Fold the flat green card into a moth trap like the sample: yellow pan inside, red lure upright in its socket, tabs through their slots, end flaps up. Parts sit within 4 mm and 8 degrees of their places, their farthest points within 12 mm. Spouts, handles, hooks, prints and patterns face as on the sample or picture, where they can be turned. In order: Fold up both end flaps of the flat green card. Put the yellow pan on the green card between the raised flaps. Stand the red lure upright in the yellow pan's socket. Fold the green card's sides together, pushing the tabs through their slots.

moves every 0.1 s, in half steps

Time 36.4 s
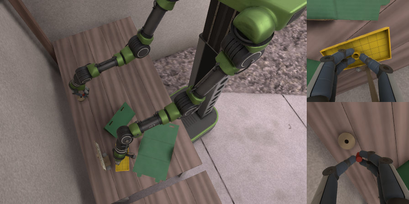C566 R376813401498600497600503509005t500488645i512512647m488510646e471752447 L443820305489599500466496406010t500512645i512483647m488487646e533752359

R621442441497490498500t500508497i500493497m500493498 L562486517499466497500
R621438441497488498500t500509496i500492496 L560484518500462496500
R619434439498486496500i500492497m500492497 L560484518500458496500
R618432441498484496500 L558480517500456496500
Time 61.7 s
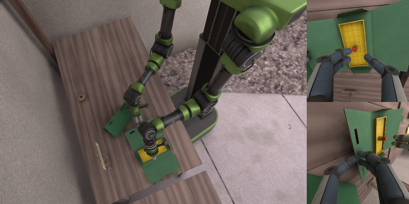C566 R468824354521575438530434431000t500491645i512508647m488508646e503764452 L487817314500600507524506403028t500523645i512478647m488477646e558763369

L490516531481512500500t500496499i500503499m500503499
L494510517t500493498i500505498m500505499
L499506509494504501500t500501500i500501500m500501500
Lt500502501i500499501
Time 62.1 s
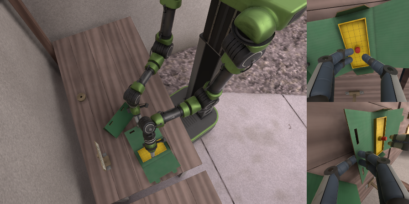C566 R467824355521575438530434431000t500491645i512508647m488508646e504764452 L486819316500600500520500402022t500519644i512481646m488480646e560764372

hold
L501498503
hold
L502502501
L503510499
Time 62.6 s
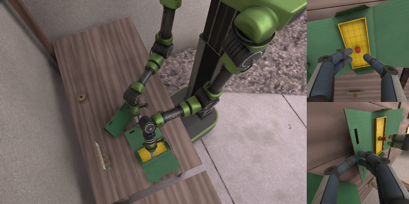C566 R467824355521575438530434431000t500491645i512508647m488508646e504764452 L486819317500600500520500402025t500522646i512479647m488480646e560764373

L504520498
L504528500
L502530501
L502528501
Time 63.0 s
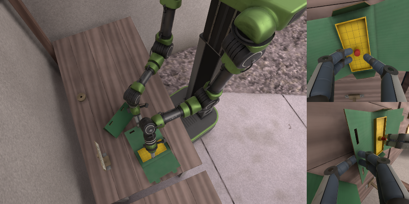C566 R467824355521575438530434431000t500491645i512508647m488508646e504764452 L486824316500600500520500402025t500522646i512479647m488480646e561764372

L502520501t500498499i500502499
L502514501t500494498i500505498m500503499
Lt500495500i500505500m500504500
L501504503
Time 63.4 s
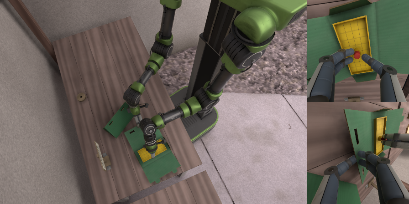C566 R467824355521575438530434431000t500491645i512508647m488508646e504764452 L486826316500600500520500402018t500517645i512483646m488482646e560764372

L501502503t500498501i500503501m500503501
Lt500496500i500504500m500504500
Lt500495500i500505500m500504500
Li500505500m500505500
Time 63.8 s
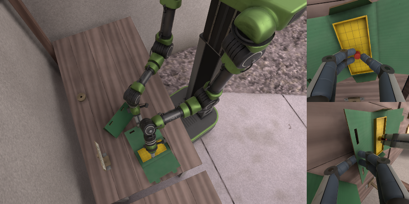C566 R467824355521575438530434431000t500491645i512508647m488508646e504764452 L486827316500600500520500402011t500514645i512487647m488486646e560764372

Lt500501500i500501500
Lm500504501
Li500500499m500505500
Lm500505500
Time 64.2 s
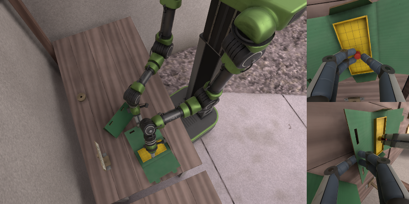C566 R467824355521575438530434431000t500491645i512508647m488508646e504764452 L486827316500600500520500402010t500515645i512487647m488491647e560764372

Lm500506500
Lt500495498i500505499m500504498
Lt500491497i500507498m500505497
Lt500493497i500505498m500503497
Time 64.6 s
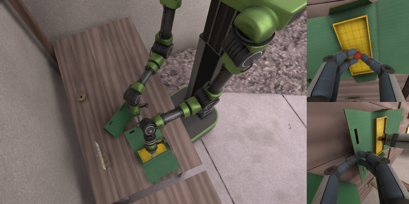C566 R467824355521575438530434431000t500491645i512508647m488508646e504764452 L486827316500600500520500402006t500514645i512488646m488493646e560764372

L501496503t500493498i500506498m500504498
L501492503t500492497i500507497m500506497
L501490503t500492497
L503492499500498500500t500492497i500508497m500507497
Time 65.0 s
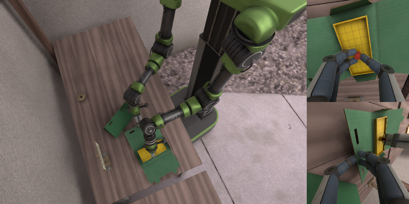C566 R467824355521575438530434431000t500491645i512508647m488508646e504764452 L486826317500600500520500402005t500513645i512489646m488493646e560764372

L504496498
L506498494m500506498
L506498494500498500500
hold
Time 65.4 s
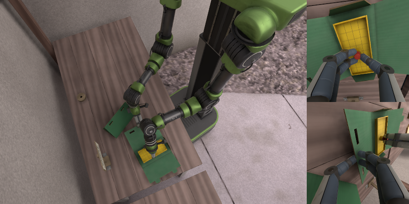C566 R467824355521575438530434431000t500491645i512508647m488508646e504764452 L487826316500600500521500402005t500513645i512489646m488494646e560764372

L503500499
L502504501
L502508501
L502510501
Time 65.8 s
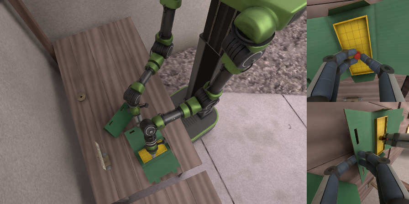C566 R467824355521575438530434431000t500491645i512508647m488508646e504764452 L487826315500600500521500402005t500513645i512489646m488494646e560764372

L502510501
hold
Lt500491497i500509497
Lt500490496m500507497
Lt500488495i500511496m500508496
Lm500509496
hold
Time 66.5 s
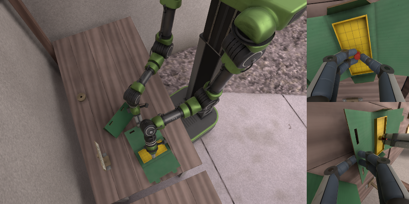C566 R467824355521575438530434431000t500491645i512508647m488508646e503764452 L487827315500600500521500402004t500512644i512489646m488494646e560764372

L502504501t500494498i500506498m500504499
L502508501t500501500i500500501m500500501
Lt500502500i500498500m500498500
Lt500503500i500497500m500497500
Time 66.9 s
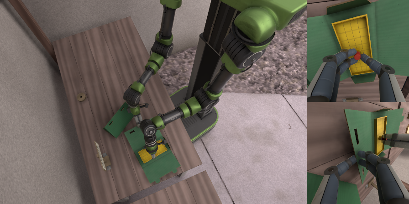C566 R468824355521575438530434431000t500491645i512508647m488508646e503764452 L487827315500600500521500402007t500514644i512488646m488493646e560764372

Lt500501500i500499500m500499500
L503504502t500501500i500498500m500498500
L503496502t500507500i500492500m500486500
L503490502t500508501i500490501m500483501
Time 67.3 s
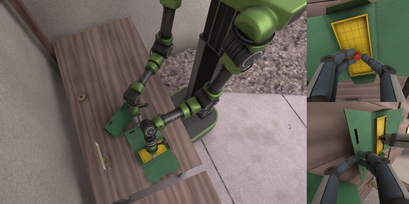C566 R467824355521575438530434431000t500491645i512508647m488508646e504764452 L487828315500600500521500402016t500518644i512483646m488487646e560764372

L501478503t500506501i500492501m500483501
L501464503t500502501i500497501m500494501
L502460501502498501500m500501500
L503462499504498500500i500501500
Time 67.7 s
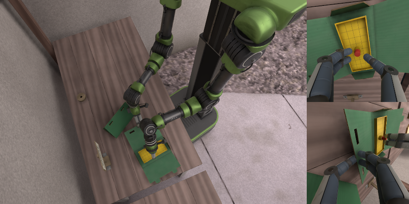C566 R467824355521575438530434431000t500491645i512508647m488508646e504764452 L487823315500600500522500402027t500522646i512478647m488478646e561764372

L506466490513494501500t500504500i500497500m500498500
L511462478521488501500
L516458466529482502500t500508500i500493500m500493500
L522458457536478503500
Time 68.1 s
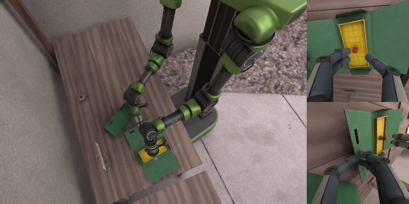C566 R467824355521575438530434431000t500491645i512508647m488508646e504764452 L489817312499599512528512405037t500528646i512474647m488474647e558764369

L524460449538476502500t500507500i500493500m500493500
L526466446540476503500t500506500i500494500m500494500
L526470443539476505500t500506500i500493500m500493500
L528474442540478508500t500506500i500493500m500493500
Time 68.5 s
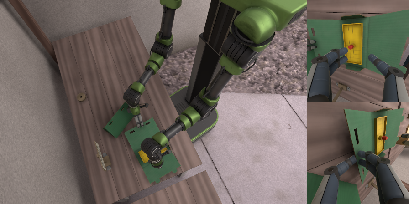C566 R467824355521575438530434431000t500491645i512508647m488508646e504764452 L492812304494594533540533414051t500535646i512467647m488467647e554761360

L529478441539478510500t500506500i500493500m500493500
L529480441539478512500t500505500
L529484441539478512500t500507500i500493500m500494500
L529486441538478514500t500506500m500494500
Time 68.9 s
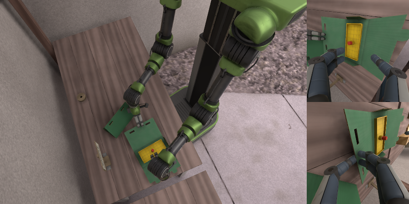C566 R467824355521575438530434431000t500491645i512508647m488508646e504764452 L497809295483584551547553429065t500542646i512460647m488460647e551756349

L530490439537478516500t500507500i500493500m500493500
L530492439536478518500t500506500i500493500m500493500
L529498441534478521500
L526502446531480522500t500503500
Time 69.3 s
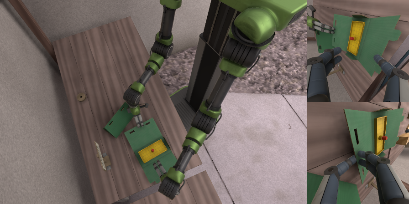C566 R467824355521575438530434431000t500491645i512508647m488508646e504764452 L501808285468570564548570448079t500548646i512453647m488453647e552750336

L522508457528484519500
L515512472521488515500
L510520487513492510500
L505532496
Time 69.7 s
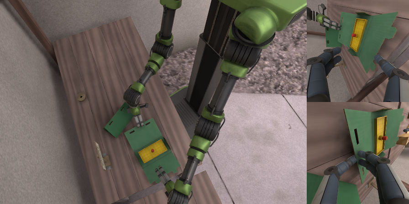C566 R468824355521575438530434431000t500491645i512508647m488508646e504764452 L503810280458558570545580460080t500549646i512452647m488452647e553745326

L501536503
L498538508
L495532511
L494522513
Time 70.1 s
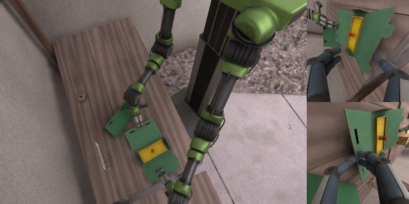C566 R468824355521575438530434431000t500491645i512508647m488508646e504764452 L502816281458558570544580460080t500549646i512452647m488452647e552743325

L495512511
hold
hold
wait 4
L501496506
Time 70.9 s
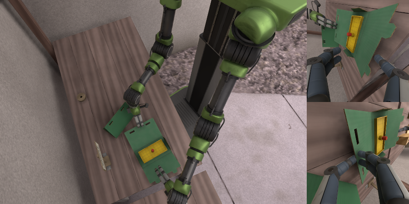C566 R468824355521575438530434431000t500491645i512508647m488508646e504764452 L502817281458558569545580460080t500549646i512452647m488452647e552743325

hold
hold
hold
hold
Rt500515493i500488495m500490496 L499506502
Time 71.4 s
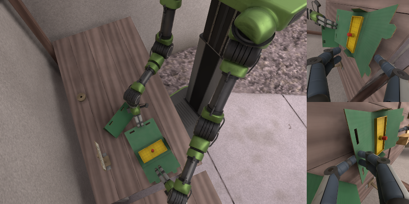C566 R468824355521575438530434431000t500491645i512508647m488508646e504764452 L502817282458558569545580460080t500549646i512452647m488452647e552744325

Rt500516492m500489495 L498512503
L496516507
L493514515
L490510520
